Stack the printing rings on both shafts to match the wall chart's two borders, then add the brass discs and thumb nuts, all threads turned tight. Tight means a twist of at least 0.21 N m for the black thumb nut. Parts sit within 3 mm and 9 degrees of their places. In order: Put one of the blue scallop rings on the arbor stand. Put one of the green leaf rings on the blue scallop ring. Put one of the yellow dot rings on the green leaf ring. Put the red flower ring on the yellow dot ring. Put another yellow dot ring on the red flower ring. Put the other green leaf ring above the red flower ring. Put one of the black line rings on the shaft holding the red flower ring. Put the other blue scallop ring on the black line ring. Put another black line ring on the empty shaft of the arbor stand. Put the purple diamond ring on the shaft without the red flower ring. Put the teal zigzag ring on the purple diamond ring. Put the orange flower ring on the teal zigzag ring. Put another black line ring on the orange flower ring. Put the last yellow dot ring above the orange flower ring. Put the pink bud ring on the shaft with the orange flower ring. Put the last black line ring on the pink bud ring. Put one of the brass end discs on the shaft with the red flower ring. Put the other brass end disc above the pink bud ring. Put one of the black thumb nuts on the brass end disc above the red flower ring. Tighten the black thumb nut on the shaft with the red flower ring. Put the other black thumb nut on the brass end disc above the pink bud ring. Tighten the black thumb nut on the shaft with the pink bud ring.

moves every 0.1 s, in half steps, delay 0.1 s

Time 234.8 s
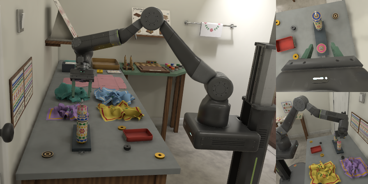C516 R441601558507584446401500486062e517507571

R472504400
R472520400
R473532406
R473542410
R473550412
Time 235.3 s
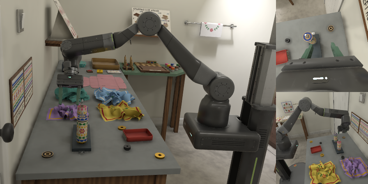C516 R433605532508584447401500486062e513512558

R474554414
R477554415
R477554417
R476558421
R478560427
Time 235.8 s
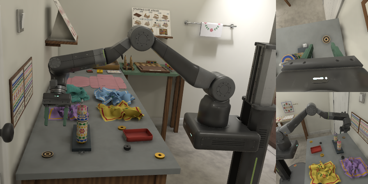C516 R425621508508584447401501486062e505527545

R484556444
R491546465
R498528486
R501514497498500501500
hold
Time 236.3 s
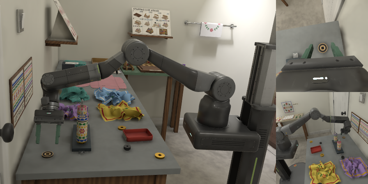C516 R422633497508584446401500486062e501541537

R501500502
hold
hold
R503514501
R503532501
R500540500
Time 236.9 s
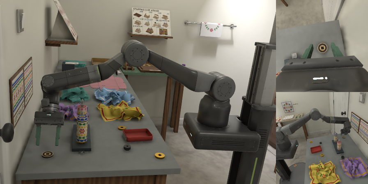C516 R422636497508584446401500486062e501542537

R500538500
R503532501
R503522501
hold
hold
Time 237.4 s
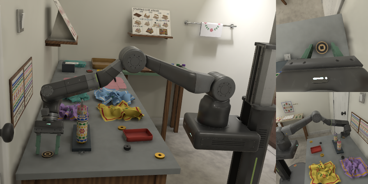C516 R422645497508584446401500486062e499549537

R503498501
hold
R501498502501500502471
hold
R502498499
hold
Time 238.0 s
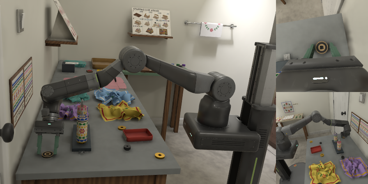C516 R422645497507584446401499486043e499549537

hold
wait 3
R503478503
R505454509
R511432526
R517426545
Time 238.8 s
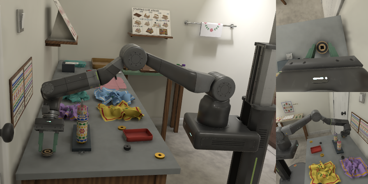C516 R422640498507584446401499486043e500545537

R522428560
R525434570
R526436574499498498500
R527436575
R526436574500498500500
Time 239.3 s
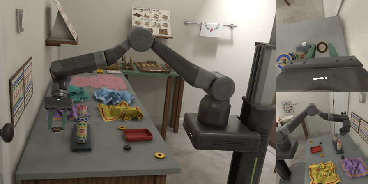C516 R427622514507584446401499486043e505526547

R528436573
R528438573
R527440575
R528448579
R529456583500498500500
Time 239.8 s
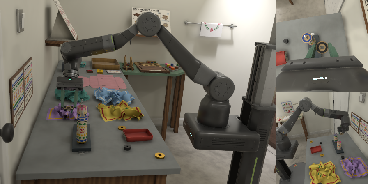C516 R434605534507584446401499485043e513512558

R530470587
R530486585
R527502569
R517510547
R510512524
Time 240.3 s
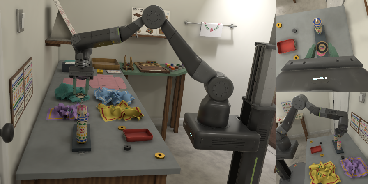C516 R442599557508584446401499485043e518505570

R504510507
R502506499
hold
hold
hold
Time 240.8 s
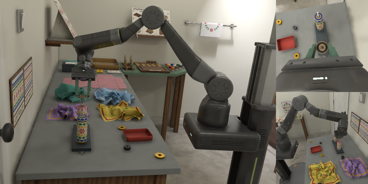C516 R443601560508584446401499484043e518506571

R502514499
R502528499
R502536499
R502534499
R502530499
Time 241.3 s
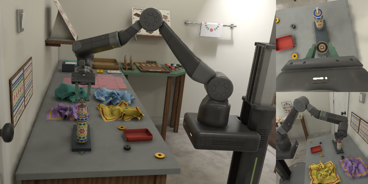C516 R443608560508584446401499484043e516508571

R502526499
R502514499
R502502499
hold
hold
R502498499500500500519
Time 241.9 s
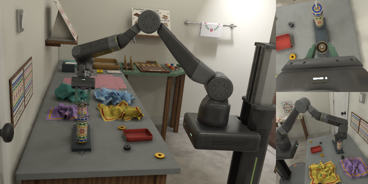C516 R443612560508584446401499485043e514511572

hold
hold
hold
hold
hold
R500486519
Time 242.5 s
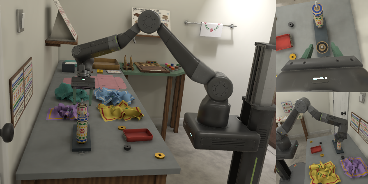C516 R443612560508584446401499485062e514511572

R500472540
R516470556
R537480562
R565506544
R587530522502500499500
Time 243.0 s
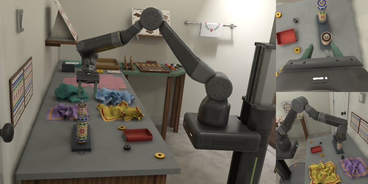C516 R448607572508584446401499485062e517508577

R595544509
R595544509
R595544509500502500500
R595544509
R591548508
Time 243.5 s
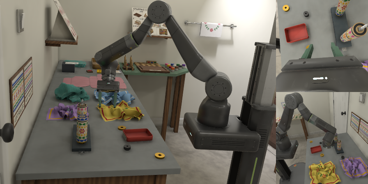C516 R474619576507584446401499486062e525500581

R582552507
R563550505
R541544503
R520530502
R506514500
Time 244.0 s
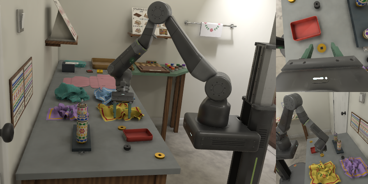C516 R490633577507584446401499486062e525501585

R502504499
hold
hold
R502516499
R504532499500502500500
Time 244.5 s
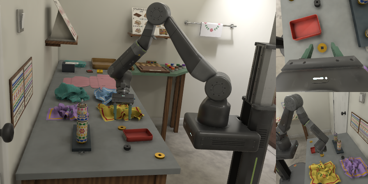C516 R490634577507584446401499486062e524502585

R502540499
R504540501
R503532501
R502520499
R501510497
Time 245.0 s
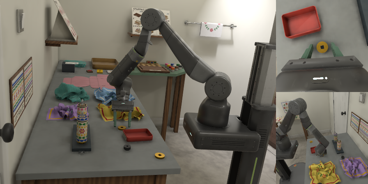C516 R491644578507584446401500487062e518509587

hold
hold
hold
R502498499502500499471
hold
R502498499500500500500
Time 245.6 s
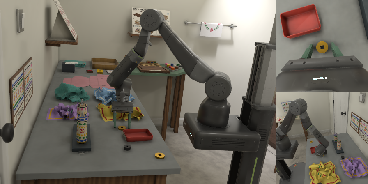C516 R491645577507584446401500487062e517510587

hold
hold
hold
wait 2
R501478497
R498454492
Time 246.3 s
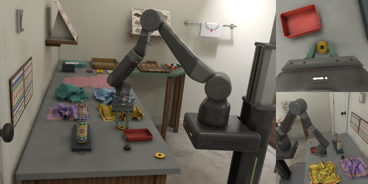C516 R491645578507584446401500487041e517510587

R486438475
R471432457
R459434444
R454440435
R452444431498498501500
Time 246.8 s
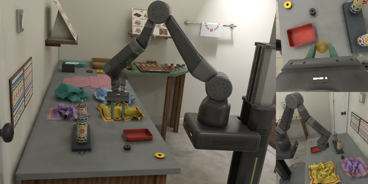C516 R483628568507584447401500487041e524500579

R453446433
R453444433
R453444433500500500500
R453446433
R451446434
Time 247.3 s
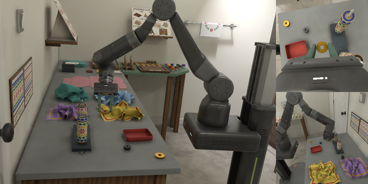C516 R470613549508584447401500486041e528496567

R451446434
R453448433
R452454431
R451464434
R461486443
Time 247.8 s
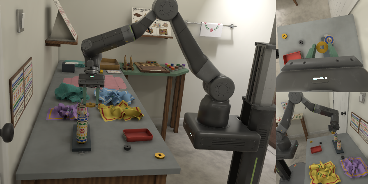C516 R456600530508584447401501485041e528496557

R472504459
R487512479
R496510495
hold
hold
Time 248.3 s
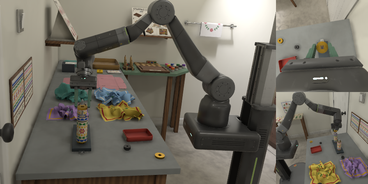C516 R450601523508584446401500486041e524500553

hold
R503510501500498500500
R503522503
R501528502
R501526502
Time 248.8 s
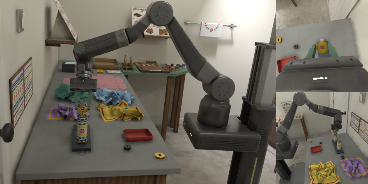C516 R450605523509584446401500485041e523501553

R503522501
R503518501
hold
R502502499
hold
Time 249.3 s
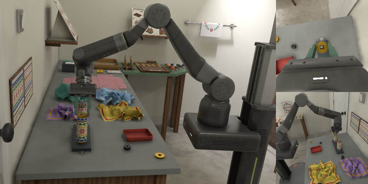C516 R450610523509584446401500485041e520504552

hold
R503498501501500502521
hold
R503498501500500500500
hold
hold
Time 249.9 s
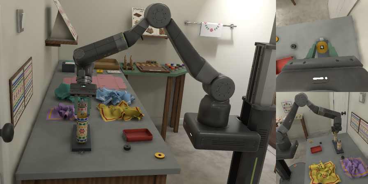C516 R450610523508584447401500485041e521504552

hold
hold
R502498499
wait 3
R504476505
R509454510
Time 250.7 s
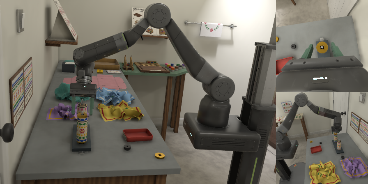C516 R451610523508584447401500485062e521504552

R539448508
R570458502
R592474493
R601494488
R603508486
